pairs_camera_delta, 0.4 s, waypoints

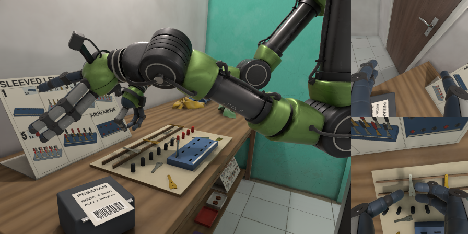R -163 45 827, -21 93 30, 48 -17 86, 19, tips 0 -19 129, 12 18 131, -12 17 130. L -233 -21 432, -86 50 -6, -38 -56 74, 126, tips 0 75 145, 12 -74 147, -12 -74 147. Base. Camera 364, 4 -96 -27

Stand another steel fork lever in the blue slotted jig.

R: position x=-8 y=+59 z=+20 rotation rx=-2.5 ry=+1.9 rz=-10.2 grip=+1 thumb thumb_x=+0 thumb_y=+0 thumb_z=+0 index index_x=+0 index_y=+0 index_z=+0 middle middle_x=+0 middle_y=+0 middle_z=+0 | L: position x=+0 y=+0 z=+0 index index_x=+0 index_y=+0 index_z=+0 | base forward=+0 left=+0 turn_left=+0.0
